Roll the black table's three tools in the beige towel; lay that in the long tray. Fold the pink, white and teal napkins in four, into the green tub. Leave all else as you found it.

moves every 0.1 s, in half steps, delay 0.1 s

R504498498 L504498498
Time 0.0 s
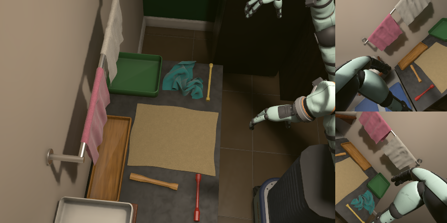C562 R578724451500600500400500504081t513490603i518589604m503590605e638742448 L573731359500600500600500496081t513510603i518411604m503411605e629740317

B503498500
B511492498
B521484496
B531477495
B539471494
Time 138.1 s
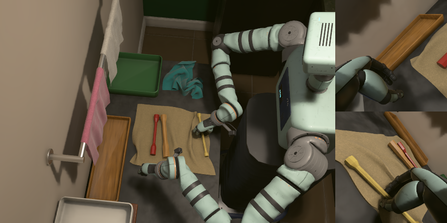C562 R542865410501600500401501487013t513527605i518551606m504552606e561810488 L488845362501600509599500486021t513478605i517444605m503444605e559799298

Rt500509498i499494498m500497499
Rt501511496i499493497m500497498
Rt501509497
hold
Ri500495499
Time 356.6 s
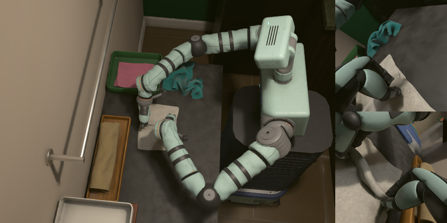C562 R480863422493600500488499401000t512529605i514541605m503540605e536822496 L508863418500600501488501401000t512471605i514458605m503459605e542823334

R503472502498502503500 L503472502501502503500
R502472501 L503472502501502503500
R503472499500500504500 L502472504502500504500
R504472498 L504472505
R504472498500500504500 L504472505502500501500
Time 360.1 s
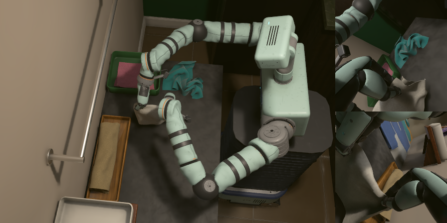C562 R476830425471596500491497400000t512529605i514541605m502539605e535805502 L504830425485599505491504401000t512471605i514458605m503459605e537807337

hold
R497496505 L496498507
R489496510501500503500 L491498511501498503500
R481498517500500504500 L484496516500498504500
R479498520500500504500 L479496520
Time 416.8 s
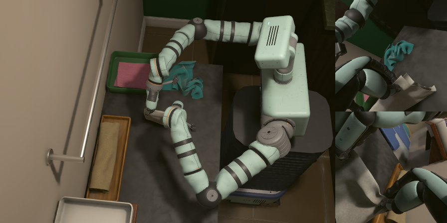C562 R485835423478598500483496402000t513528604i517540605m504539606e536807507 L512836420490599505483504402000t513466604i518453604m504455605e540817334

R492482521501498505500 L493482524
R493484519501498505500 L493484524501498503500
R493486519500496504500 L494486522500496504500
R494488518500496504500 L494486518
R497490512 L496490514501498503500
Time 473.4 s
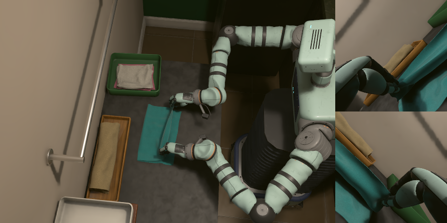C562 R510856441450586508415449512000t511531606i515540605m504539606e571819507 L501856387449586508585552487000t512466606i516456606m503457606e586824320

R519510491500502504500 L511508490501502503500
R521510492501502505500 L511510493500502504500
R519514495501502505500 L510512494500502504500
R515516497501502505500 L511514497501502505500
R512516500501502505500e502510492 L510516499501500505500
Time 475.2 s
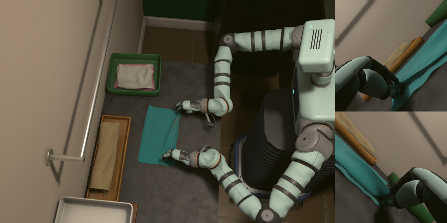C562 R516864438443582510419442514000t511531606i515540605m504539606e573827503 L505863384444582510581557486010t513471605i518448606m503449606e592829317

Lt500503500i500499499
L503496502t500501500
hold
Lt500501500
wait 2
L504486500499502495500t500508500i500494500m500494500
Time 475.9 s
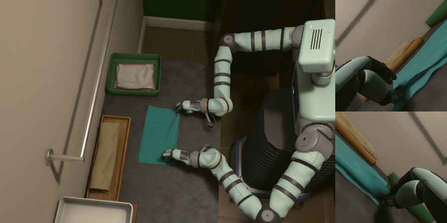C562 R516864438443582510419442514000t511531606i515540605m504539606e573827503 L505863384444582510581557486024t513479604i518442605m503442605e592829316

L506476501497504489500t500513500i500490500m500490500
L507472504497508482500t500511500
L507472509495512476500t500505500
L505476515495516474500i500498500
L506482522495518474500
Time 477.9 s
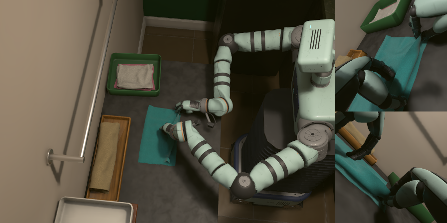C562 R516864438443582510419442514000t511531606i515540605m504539606e572827503 L509863409514599499579488440045t513490604i518432605m503432605e569809338

hold
hold
hold
L508496498501498503500t500494500i500506500m500505500
L513498494502496504500t500488500i500511500m500511500
L514498492502494504500t500488500i500512500m500512500
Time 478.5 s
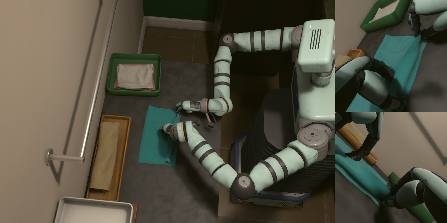C562 R516864438443582510419442514000t511531606i515540605m504539606e572827503 L510864408513599499579489440043t513489604i518433605m503433605e569809338

L511496493502494504500t500489500i500511500m500511500
L510496494502496504500t500497500i500505500m500505500
L509496493501496505500t500497500i500503500m500504500
L507496495501494505500t500499500i499500500m500500501
L508496498501494505500t500496499i500503499m500501499
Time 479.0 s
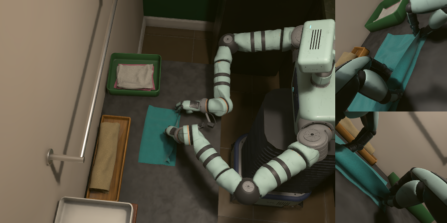C562 R516864438443582510419442514000t511531606i515540605m504539606e572827503 L512864406509600502582494444018t513477604i518447605m503446605e572809333

L508496498501496505500t500499500i500501500m500501500
L506494497502496504500t500497499i500502499m500502499
L505494496502494504500t501492498i500505499m500503499
L505494499501494505500t500499500i500499500m500500501
Lt500498500i500501500m500501500
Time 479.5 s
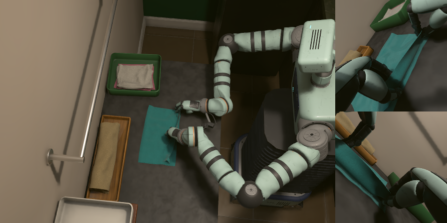C562 R516864438443582510419442514000t511531606i515540605m504539606e572827503 L513863405504600504586499448011t513472604i518450604m503449605e574809331

Lt499503501i500497501m500499500
Lm500499500
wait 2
L502496497500498500500
L502498489501494503500
L500498484501492503500
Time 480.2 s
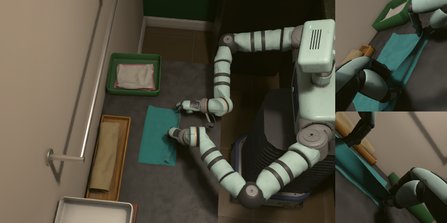C562 R516864438443582510419442514000t511531606i515540605m504539606e572827503 L513863404502600505587500450012t513473604i518448605m503448605e574809330

L500496479500492504500
L499496478500490504500
L499498478500490504500
L499498478500490504500
L499496478501490503500
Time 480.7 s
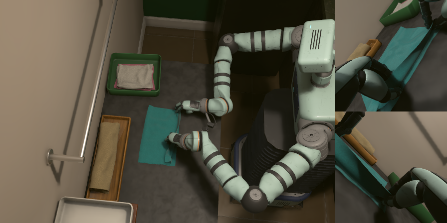C562 R516864438443582510419442514000t511531606i515540605m504539606e572827503 L512863399498600505590504457012t513473604i518448605m503448605e577809327

L499496478500490504500
L499498478500490504500
L496498479500490504500
L496498479499490506500
L496498479499490506500
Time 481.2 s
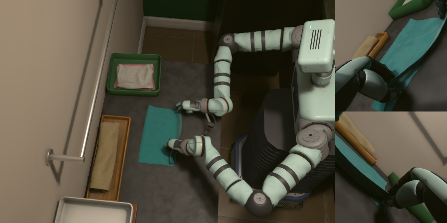C562 R516864438443582510419442514000t511531606i515540605m504539606e572827503 L511863392494600505594508466012t513473604i518448605m503448605e580809323

L496498479500490504500
L497496482500490504500
L497496485498492503500
L499498490498494503500
L500498493
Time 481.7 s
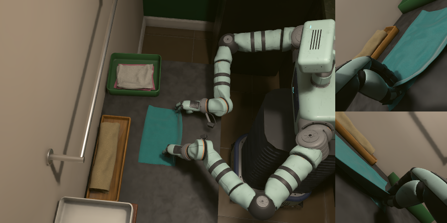C562 R516864438443582510419442514000t511531606i515540605m504539606e572827503 L509864386489599504596511475012t513473604i518448605m503448605e582809321

L501498498499498502500
L502496501
hold
hold
Lt500498500i500502500m500503500
Lt500496500i500504500m500505500
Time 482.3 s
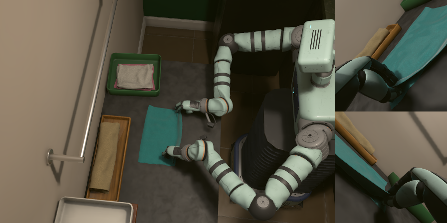C562 R516864438443582510419442514000t511531606i515540605m504539606e572827503 L509864385488599503596513477012t513473604i518448605m503448605e583809321

Li500505500m500505500
Lt500497500i500505500m500505500
Lt500497500i500505500m500505500
Lt500497500i500505500m500505500
Lt500497501i500505500m500505500
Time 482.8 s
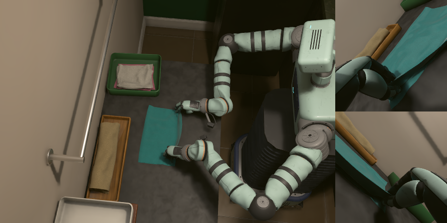C562 R516864438443582510419442514000t511531606i515540605m504539606e572827503 L509864385488599503596513477001t513468604i518455606m503455606e583809321

Lt500496501i500506499m500506500
Lt500495500i500506498
Lt500491499
Lt500491497i499506498m500503498
Lt501484494i498509496m501505496
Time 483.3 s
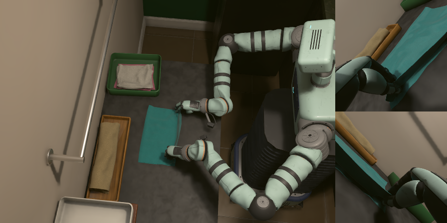C562 R516864438443582510419442514000t511531606i515540605m504539606e572827503 L509864385488599503596513477000t513468606i519457606m503459607e583809321

Lt502477491i497515493m501509495
Lt502476492
hold
hold
hold
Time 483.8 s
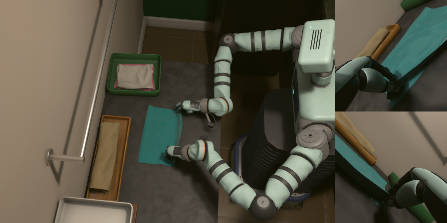C562 R516864438443582510419442514000t511531606i515540605m504539606e572827503 L509864385488599503596513477000t513465606i520459605m502462605e583809321

hold
hold
R499488502499500497500 L500488500501498505500e499494502
R494478503499500495500 L495478501504496509500
R490468506499500495500 L490468501504496514500
R485462505498500492500 L486462501503496518500
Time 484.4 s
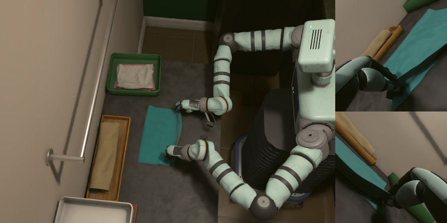C562 R515862438445583510418444514000t511531606i515540605m504539606e572825503 L508862385484599504596516478000t513465606i520459605m502462605e583808321

R481458505498500492500e493466500 L483460502502496517500
R481458505498500492500e493464500 L480460502503496515500
R481460505498500492500e496468500 L479462504502498513500
R478462506499500490500 L478462506503498511500
R475462506499500490500 L477462507502498513500
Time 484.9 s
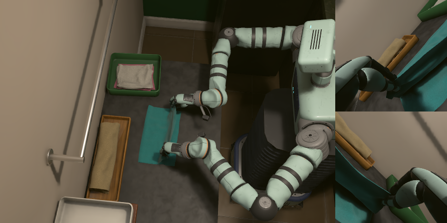C562 R509852439452587509414451515000t511531606i515540605m504539606e571817504 L502852385471595506594530482000t513465606i520459605m502462605e583807321

R474464508498500492500 L475464506502498513500
R474464508498500492500 L474466505502498513500
R473464507497500494500 L474466505503498511500
R474466505 L474466508
R475466506 L473466507500500504500
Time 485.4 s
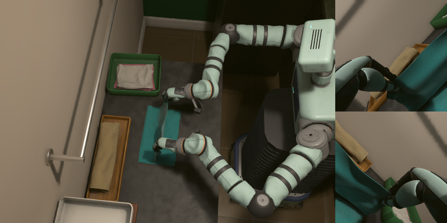C562 R502843440460591507410459516000t511531606i515540605m504539606e570810503 L494843387461592507590540485000t513465606i520459605m502462605e581807323

R473466507 L473466507
R473468507 L473468507
R471470506501500503500 L471470506
R468472507 L468472507
R464480509e498486483 L464480507501500503500
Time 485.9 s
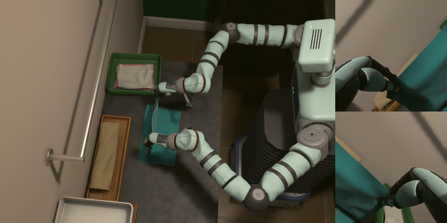C562 R493835441459591507410459516000t511531606i515540605m504539606e570806500 L485835388459591507590541484000t513465606i520459605m502462605e577805328

R463488508501500503500 L463486508
R461494507 L461494507500500504500
R463498508500500504500 L463498508e479504532
R475508506 L475508506500500504500
R491518507500500504500 L491516504500500504500
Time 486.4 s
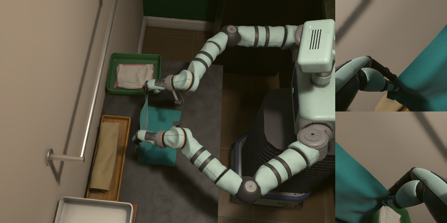C562 R482833443458590508411457516000t511531606i515540605m504539606e569804494 L474833390458590508589543484000t513465606i520459605m502462605e571805335

R511526502501500505500 L509524501500500504500
R527526497501500505500 L526524499501500505500
R537518496 L537518496
R543512498499500502500 L542512495501500503500
R544512496499500502500 L544512496
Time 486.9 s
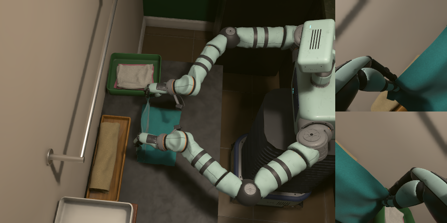C562 R484839443455589509413454515000t511531606i515540605m504539606e569809497 L477839389454589509587546485000t513465606i520459605m502462605e573809332

R542514495e502510513 L543514498
R539518497502500501500e501510510 L540518496499500502500
R537522496501500503500e502514508 L537522496
R537524496 L535524495502500501500
R536524498 L534524497
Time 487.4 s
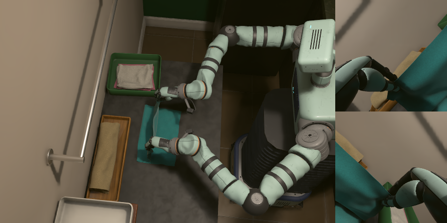C562 R495845441453588508414452515000t511531606i515540605m504539606e570812502 L487845388453588508586548484000t513465606i520459605m502462605e579812325

R534526497502500501500 L534526497499500502500
R533528496 L533526499499500502500
R529526498499500502500 L529526498
R523522500499500502500 L523522497501500503500e509510493
R517516498 L517516498
